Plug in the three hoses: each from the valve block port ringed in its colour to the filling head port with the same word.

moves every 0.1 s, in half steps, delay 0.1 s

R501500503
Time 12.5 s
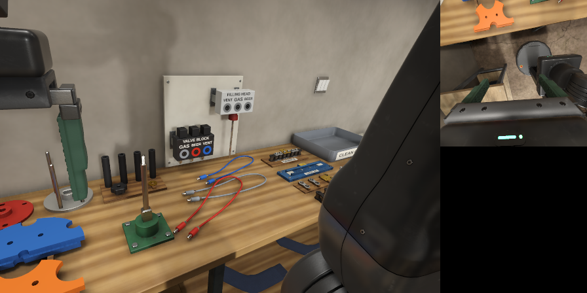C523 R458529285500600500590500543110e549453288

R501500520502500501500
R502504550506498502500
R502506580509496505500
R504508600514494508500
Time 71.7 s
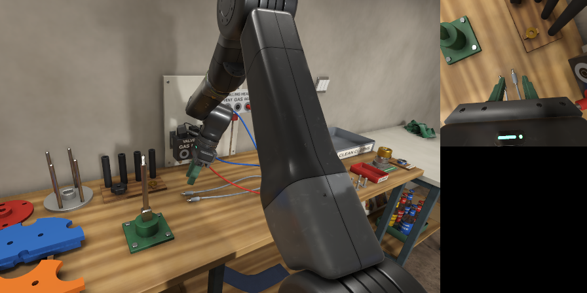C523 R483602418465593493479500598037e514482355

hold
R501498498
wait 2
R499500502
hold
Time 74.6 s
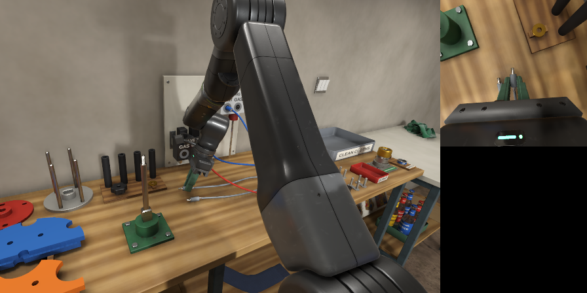C523 R481607417466593491474500596014e511486359

R487458484500532500500
R488464487500534500500
R488468487501536498500
R489472485501538498500
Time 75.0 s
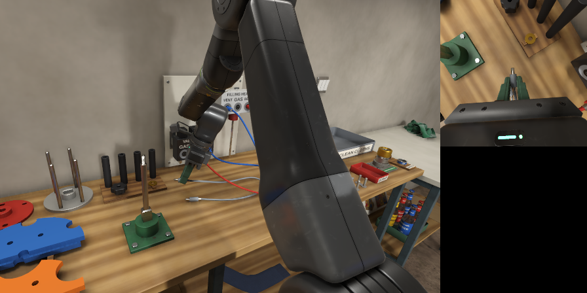C523 R478599413465594499497500600014e512478350

R487476482500536500500
R486480482500536500500
R487480484500536500500
R489480489501536498500
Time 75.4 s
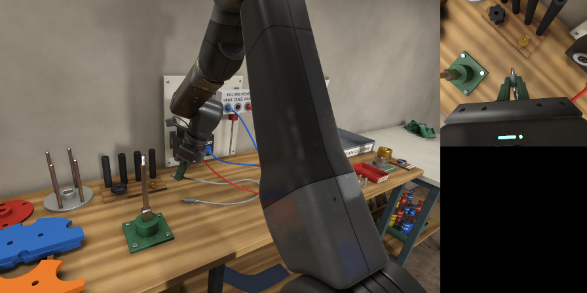C523 R475594410466594509525500597014e512473342

R499484504499536497500
R507490520498536499500
R515496529500536500500
R516498530500536500500
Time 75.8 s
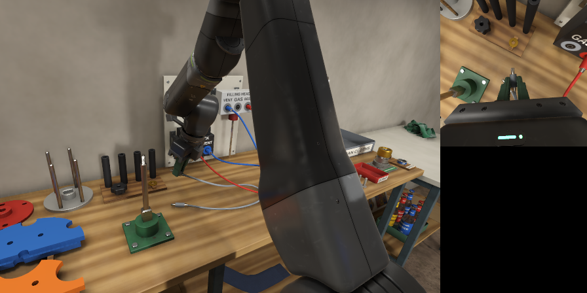C523 R475591413471594517549500587014e511471338

R517498528500536500500
R516498530501536498500
R518498532501536498500
R517498534500536500500
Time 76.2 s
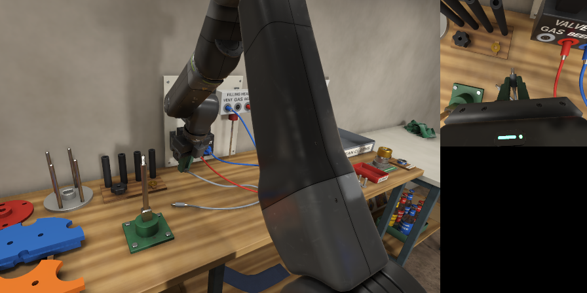C523 R478591419477594523571500571014e510472340

R517498539500536500500
R517498545500532500500
R507498554500520500500
R499498559
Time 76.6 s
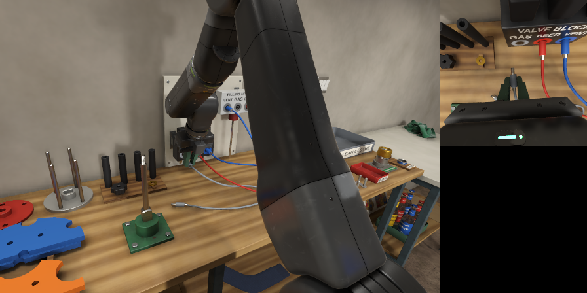C523 R482591428483594528586500552014e510474343

R491500550
R489498534
R492496516
R497498501
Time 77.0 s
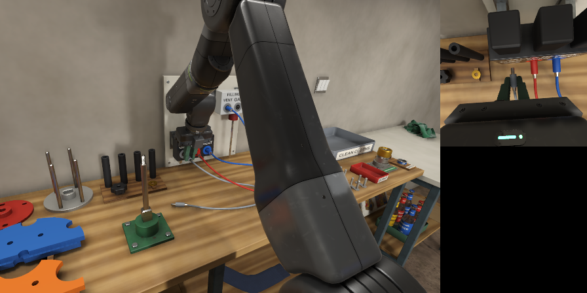C523 R480591438483595528586500551014e508479350

hold
hold
R497498503
R495500509
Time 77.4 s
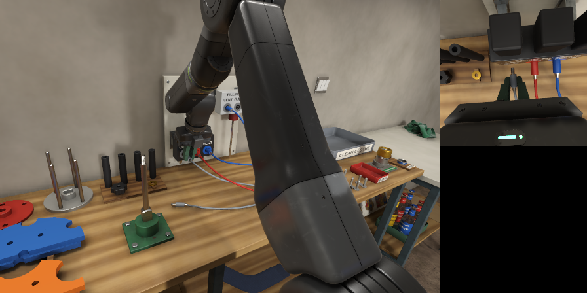C523 R480591438483594528586500551014e508480350

R494500510500502500500
R495498509
R492496510
R492498510
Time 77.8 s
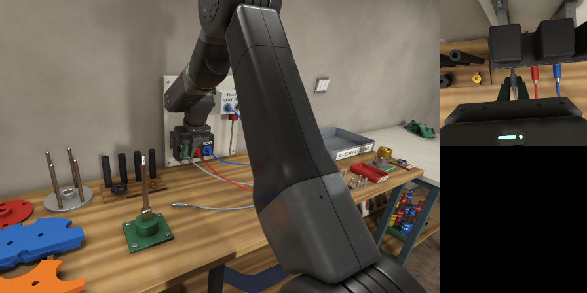C523 R478591441484595528587500550014e507481351

R495500509
R495500507
hold
hold
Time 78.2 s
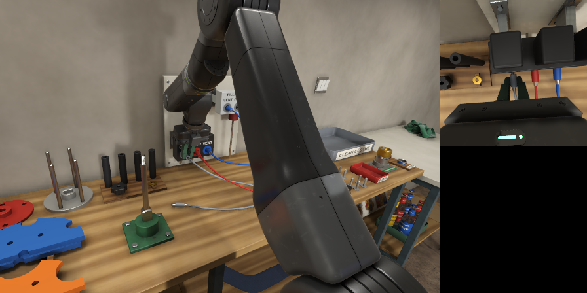C523 R478591442484595528587500550014e507482352

R494500510
R488498519
R484500526
R481500533
R482500530
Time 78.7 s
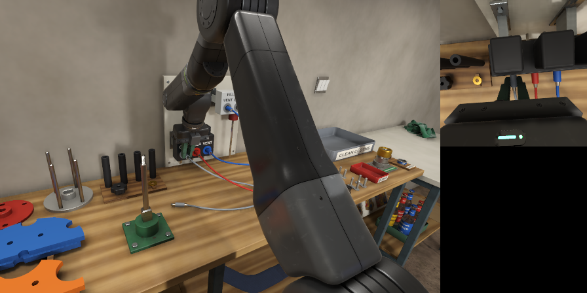C523 R477591443485595526587500550014e506484354

hold
hold
R484500524
R489500517
R495500509
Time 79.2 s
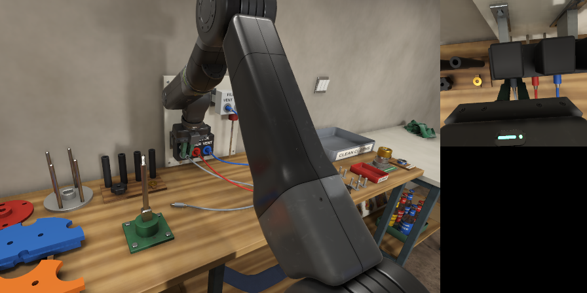C523 R477591443485596525587500550014e505485355

R499498502
R501498496
hold
hold
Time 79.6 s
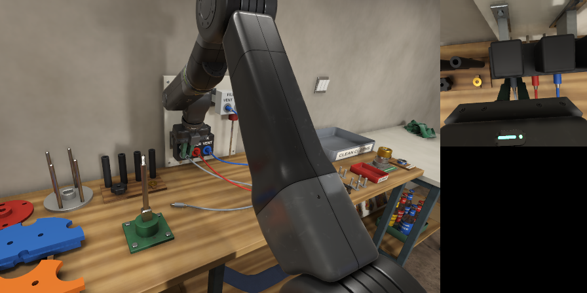C523 R477591443484595527587500550014e506483353

R501498498502500501517
hold
hold
R501498496
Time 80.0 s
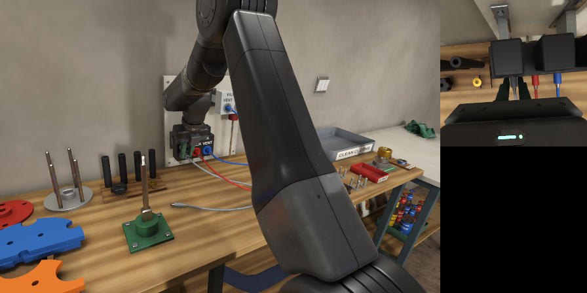C523 R477591443484595528587500550028e506483353

R502494494
R509476478
R514460458500496500500
R512462447502484501500
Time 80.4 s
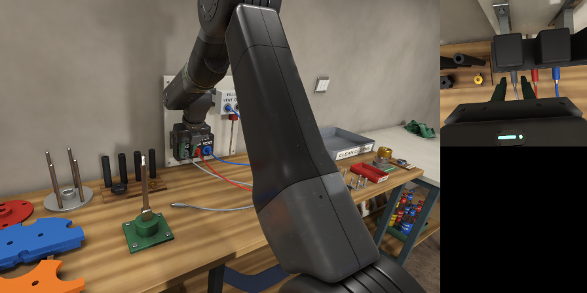C523 R478588440484594528586500550031e507481351

R506478446504472501500
R502492451503466503500
R501498458503464503500
R500502461503464503500
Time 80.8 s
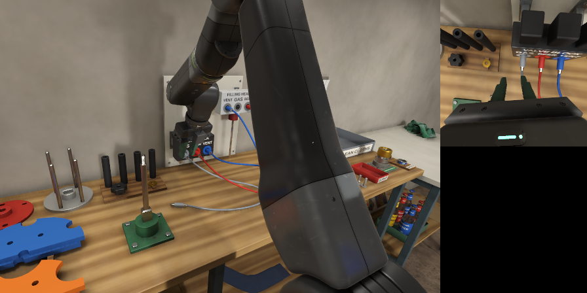C523 R479584430476593527574500567031e511473343

R497504463503464503500
R497506463502462505500
R498506465502462505500
R498508465502462505500
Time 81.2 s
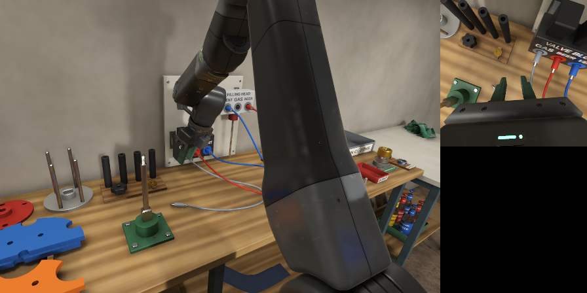C523 R478586422467592521553500585031e514471340

R498508465503464503500
R498510465501464503500
R496512464500462504500
R496514464500462506500
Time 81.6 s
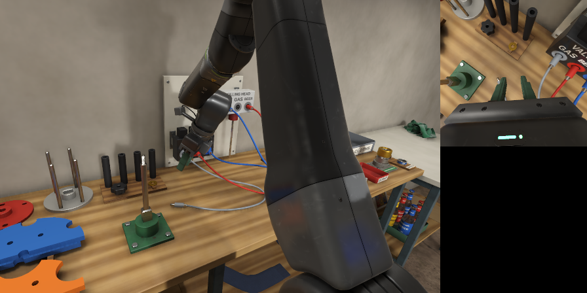C523 R478588415460591512529500596031e516470340

R499516463500462504500
R499520463500464504500
R499526463500466504500
R500534466500474504500
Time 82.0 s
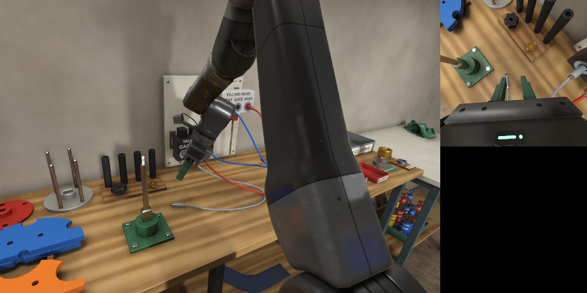C523 R477592408455589501502500600031e516472342

R501540470499482502500
R500542478
R501536487500496500500
R500520494
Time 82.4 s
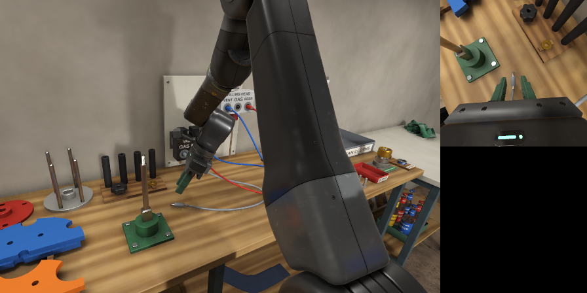C523 R477601402454589496491500600031e515475346

hold
hold
R503516499500506500500
R503536499500510500500
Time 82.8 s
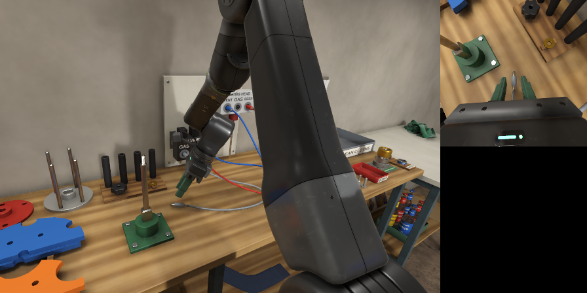C523 R477602402454588496491500600031e514476348

R503544499500508500500
R503542499500506500500
R503534499
R501526498
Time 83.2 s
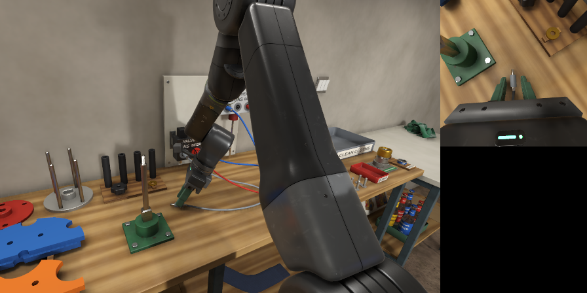C523 R477612402454589498496500600031e512480352

R501512498
hold
hold
R501498498500500500470
hold
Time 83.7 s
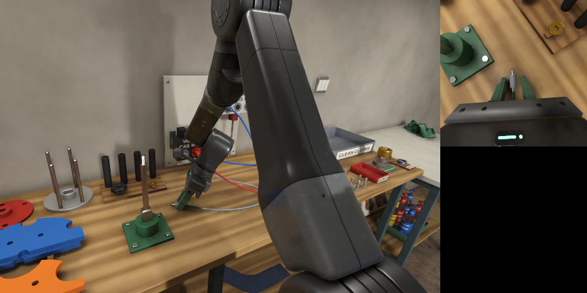C523 R477614402453589498496500600031e512482354

hold
hold
hold
hold
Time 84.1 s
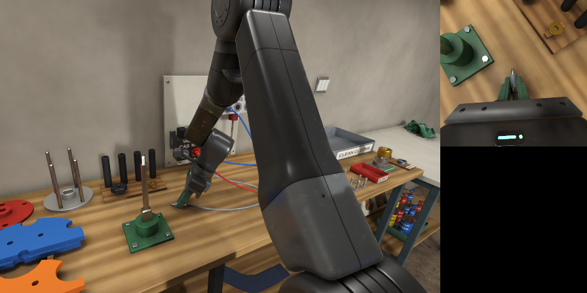C523 R477614402453589498496500600013e512482354

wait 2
R504468501
R507436505
R515412510502508501500
R525404518500516500500
R534402528500522500500
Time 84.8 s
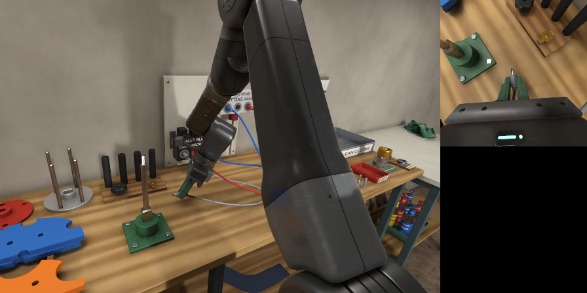C523 R479603404453588500499500600013e515476348

R540406537500524500500
R546412541500528500500
R551416545500530500500
R554420549500532500500
